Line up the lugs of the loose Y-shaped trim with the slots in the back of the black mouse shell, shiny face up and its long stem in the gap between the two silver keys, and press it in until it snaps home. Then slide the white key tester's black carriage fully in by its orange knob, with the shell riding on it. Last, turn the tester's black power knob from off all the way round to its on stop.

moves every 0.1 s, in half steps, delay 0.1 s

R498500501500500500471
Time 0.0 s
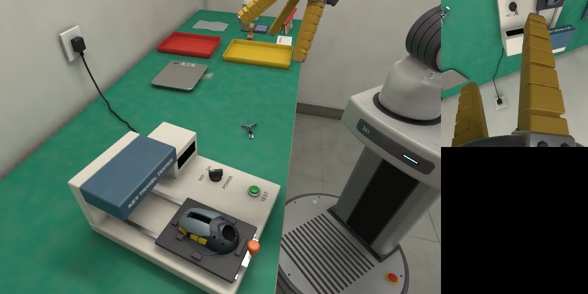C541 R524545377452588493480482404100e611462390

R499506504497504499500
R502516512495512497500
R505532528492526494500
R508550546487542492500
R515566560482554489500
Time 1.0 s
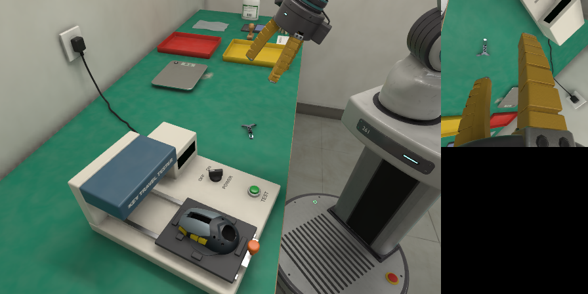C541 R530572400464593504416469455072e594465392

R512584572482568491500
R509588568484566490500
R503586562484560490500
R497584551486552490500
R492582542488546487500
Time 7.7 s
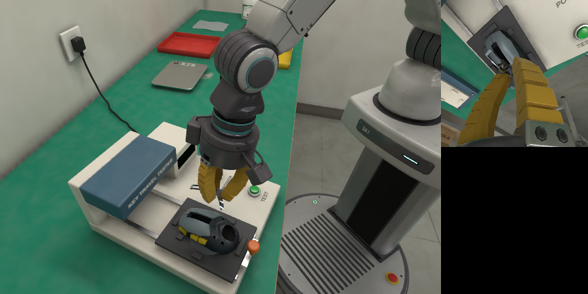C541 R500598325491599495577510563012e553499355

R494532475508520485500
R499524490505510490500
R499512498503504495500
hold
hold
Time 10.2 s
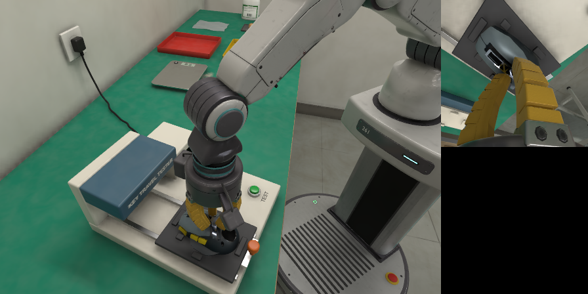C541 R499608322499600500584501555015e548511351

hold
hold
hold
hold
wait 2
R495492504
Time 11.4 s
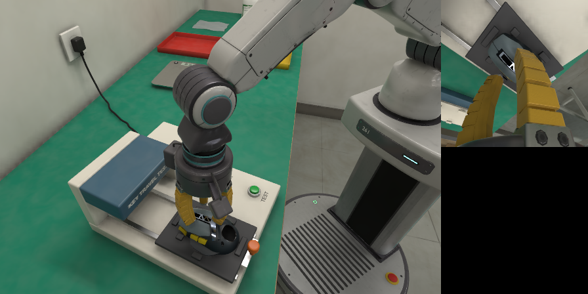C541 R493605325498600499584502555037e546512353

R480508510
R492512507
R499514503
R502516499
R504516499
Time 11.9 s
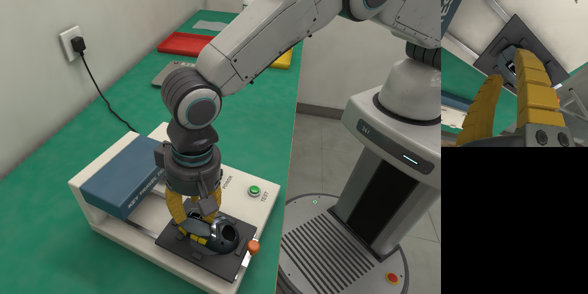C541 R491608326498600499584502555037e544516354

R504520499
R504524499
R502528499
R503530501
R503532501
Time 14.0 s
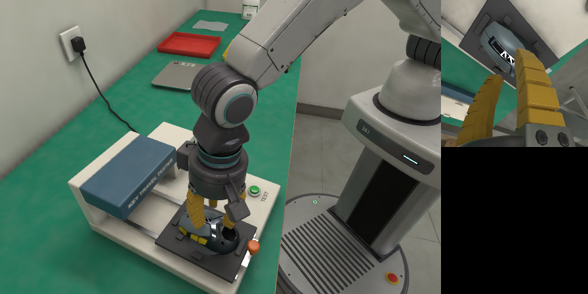C541 R500603321495600497583505555037e551506352

R548498487490500514500
R566498483485500519500
R572500481482498523500
R567506481483498520500
R546520481487498512500
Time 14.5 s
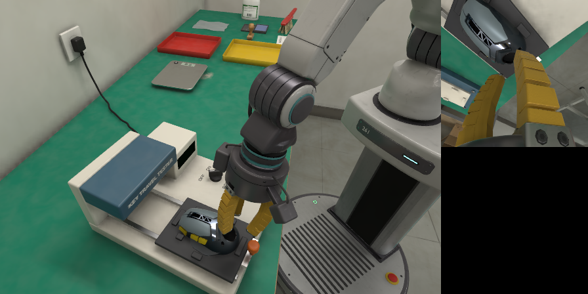C541 R514603317480597485581525554032e562493351

R524532482492500507500
R506540486495500504500
R497540490
R493534492
R494524495
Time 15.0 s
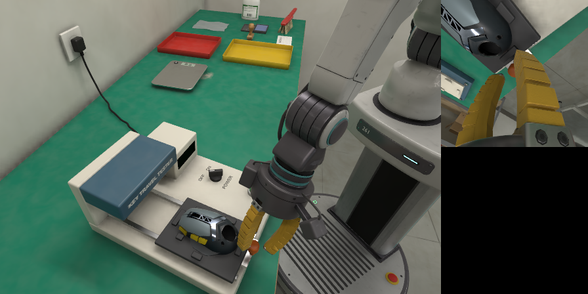C541 R518612313475595480579532552032e560498347

R495512497
hold
hold
R501498502500500500480
hold
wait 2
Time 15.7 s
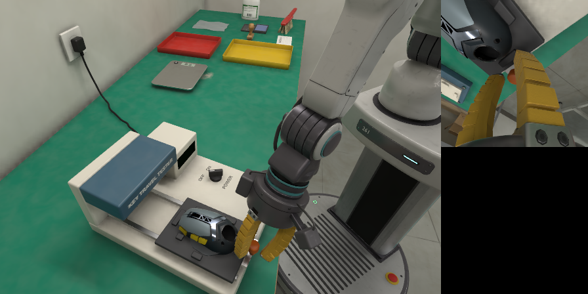C541 R518615312475595480579532552032e559500346

hold
hold
hold
hold
hold
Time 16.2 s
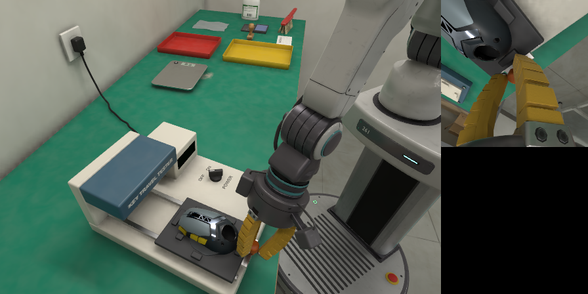C541 R518615312475595480579532552021e559500346

hold
R484502509501500502492
R468502517499500504500
R450502527499500504500
R435502533502502506500
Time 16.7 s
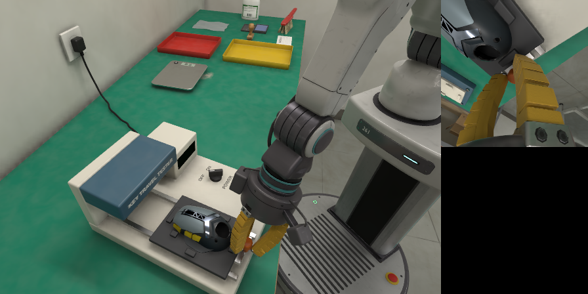C541 R512614315473594480578533552020e557501348

R427502536502502506500
R427502536501500508500
R431502534501500508500
R438502530501500508500
R453502523
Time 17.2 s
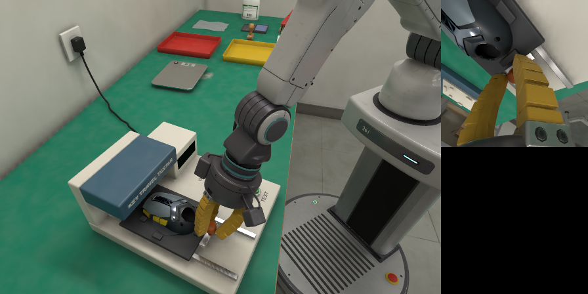C541 R495615323468593482577536552020e550505354

R469502516
R478502511501500502504
R484502509
R489502506499500503500
hold
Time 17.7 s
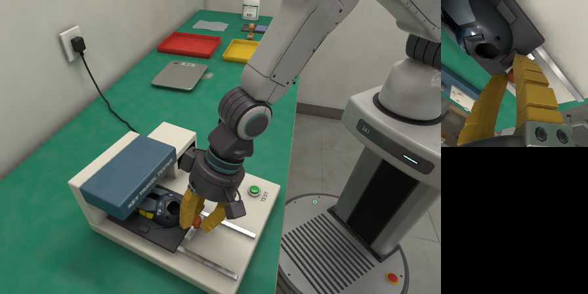C541 R491615325467593483577537553020e548507356

hold
hold
R495500504
hold
hold
R495502504500500500510
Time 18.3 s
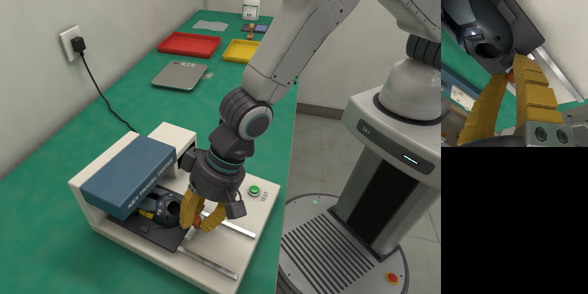C541 R491615325467593483576537553020e548506356

R493502504500500500508
hold
hold
hold
R499500503
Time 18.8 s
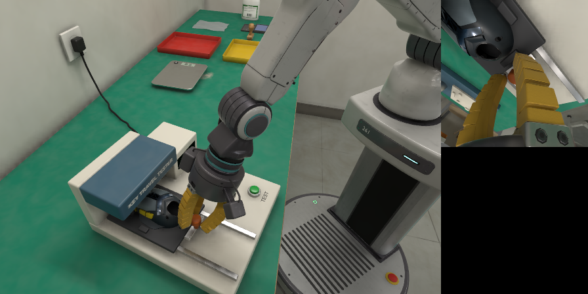C541 R490615326467593483577537552028e548507356

R501492504499500503506
R506478506
R514464510502498499500
R523454518504494499500
R522456531510480499500
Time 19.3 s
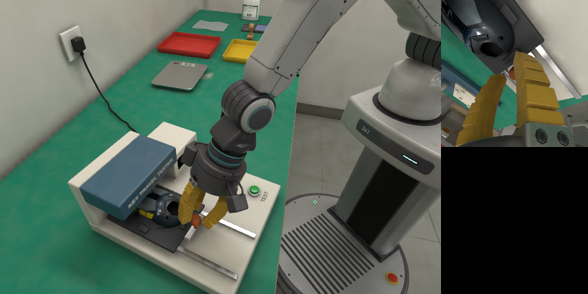C541 R492609327466593483576537554029e551500358

R518472551520462496500
R516490570529444493500
R515502586534428489500
R515506592534420487500
R513508593529418485500
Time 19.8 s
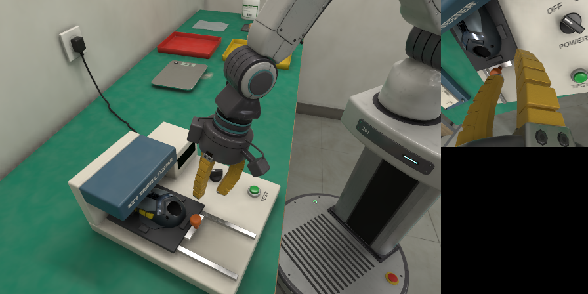C541 R497605344478597491543518588036e551496366

R510510585522426483500
R508514573515438483500
R506520553510454486500
R505530534506470487500
R500538519503484491500
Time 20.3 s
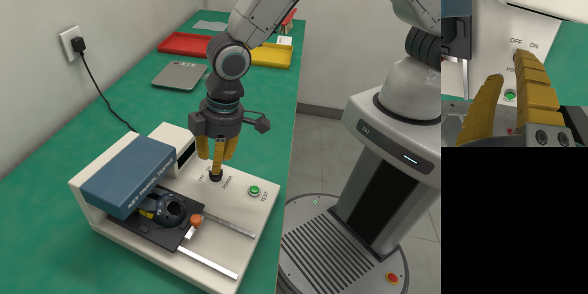C541 R500609362494600499490501599036e546499374

R499542509502492493500
R499540503501498496500
R500532500501500497500
R500520500499500498473
R500508500
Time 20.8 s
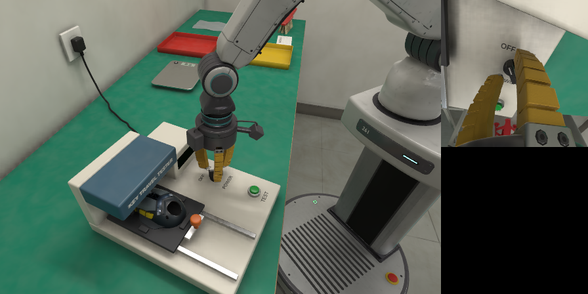C541 R500619363500600500484500599036e542507373

R500502500500500500500
hold
hold
hold
hold
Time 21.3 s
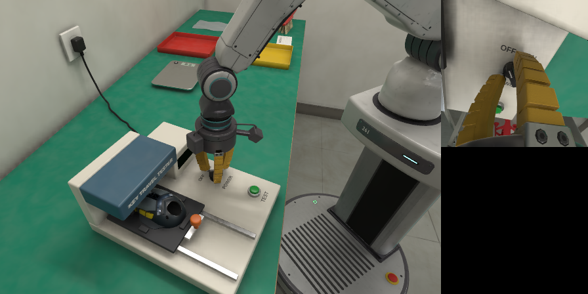C541 R500619363500600500484500599022e541507373

hold
hold
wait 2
R501500502500500500494
hold
hold
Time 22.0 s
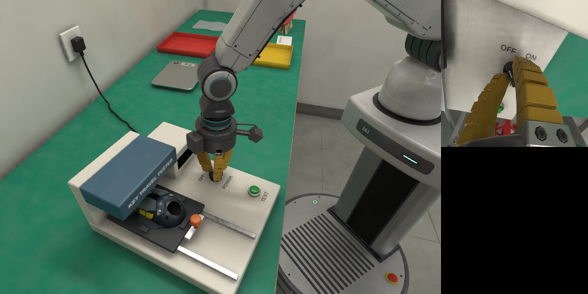C541 R500619363500600500484500599015e541507373

hold
R500500500500500500504
hold
hold
hold
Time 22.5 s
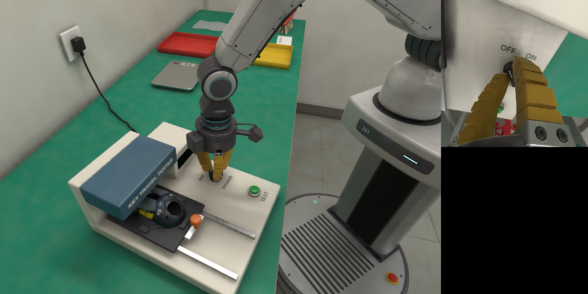C541 R500619363500600500484500599015e541507373

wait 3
R500500500500512500500
R500500500500526500500
R500500500500546500500
R502500499500564500500
R501500497500572500500
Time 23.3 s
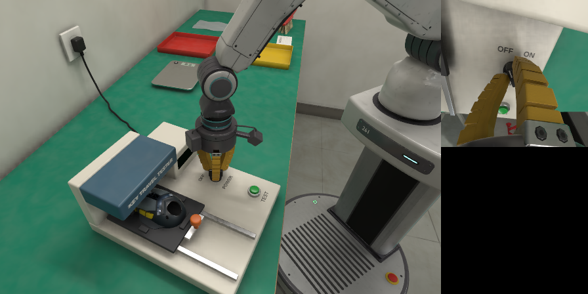C541 R500619363500600500509500600015e542507373

R501500497500574500500
R501500497500574500500
R499500498500572500500
R499500498500562500500
R499500498500552500500
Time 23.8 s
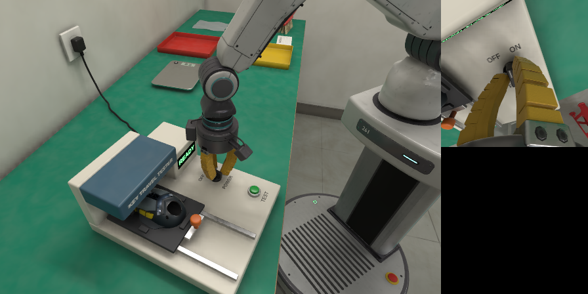C541 R501619363500600500569500573015e542507373

R499500498500540500500
R499500498500532500500
R497500499500526500500
R497500499500520500500
hold
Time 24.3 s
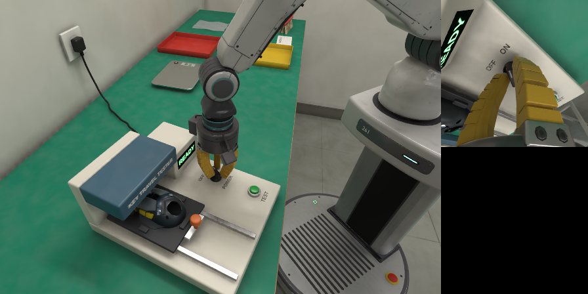C541 R501619363501600500588499547015e542507373

R497500499501506502500
hold
hold
R497502499500502500510
hold
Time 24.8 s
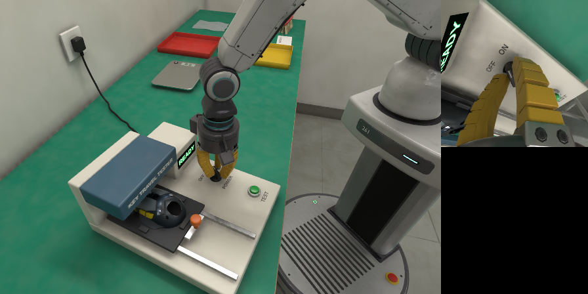C541 R501619363500600500589500545015e542507373

hold
hold
R499496498500502500530
R500482500
R501464502
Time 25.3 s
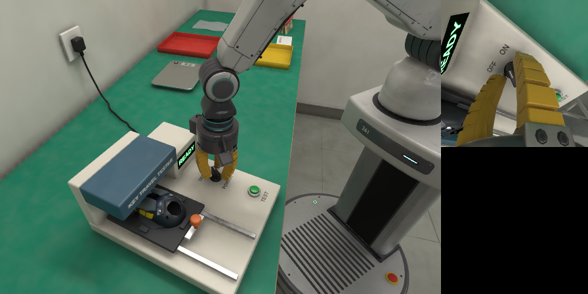C541 R501619363500600500590500544036e542506373

R505448503499500503500
R514436504498500507500
R534426508495500518500
R550422513493498530500
R557428515491498532500
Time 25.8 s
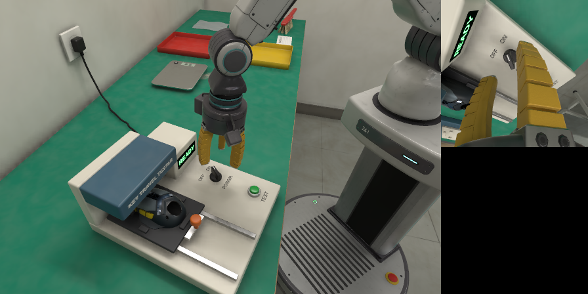C541 R505603364490599498590510543055e555488376

R552438513492500528500
R537458509496500520500
R523474505497500511500
R509490503499500504500
hold
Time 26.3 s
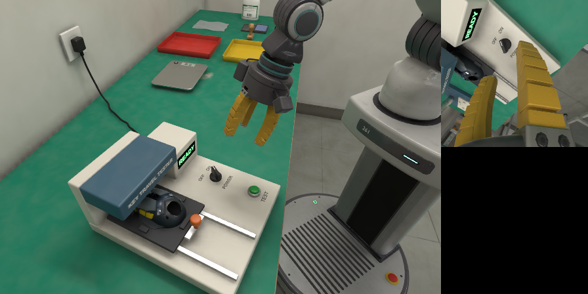C541 R516590366470595493585530543055e569476379

hold
hold
hold
hold
hold
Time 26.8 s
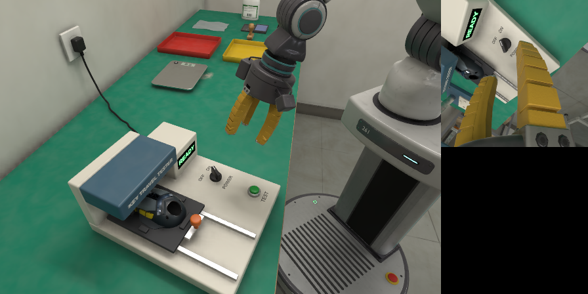C541 R516590366470595493585530543055e569476379

hold
hold
hold
hold
hold
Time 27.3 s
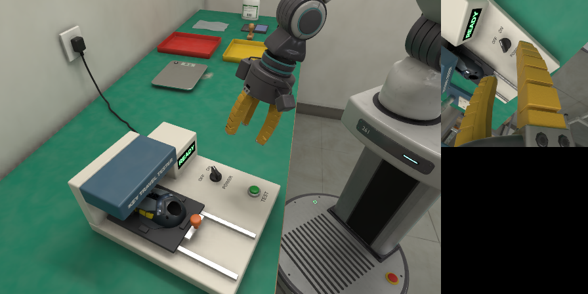C541 R516590366470595493585530543055e569476379

done
